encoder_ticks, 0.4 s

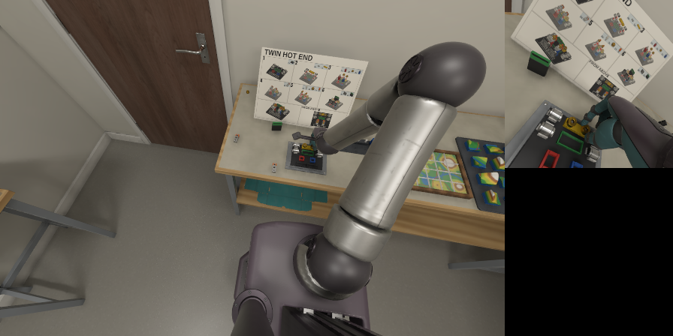R joints 18 49 16 116 20 -26 -27, 542 -24 40, 5 -1 -100, 99 -11 5, 0, tips 5 37 125, 24 57 126, 6 44 74, -10 40 65, -21 40 59. Torso joints 774. Base. Camera 6 162 791, 46 7 -88, 14 -99 0
2250,2601,2227,3372,2280,1752,1744,0,5,37,125,24,57,126,6,44,74,-10,40,65,-21,40,59,774,0,0,2048

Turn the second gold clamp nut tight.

2250,2601,2227,3372,2280,1752,1744,0,17,40,123,16,54,124,6,44,74,-10,40,65,-21,40,59,774,0,0,2048
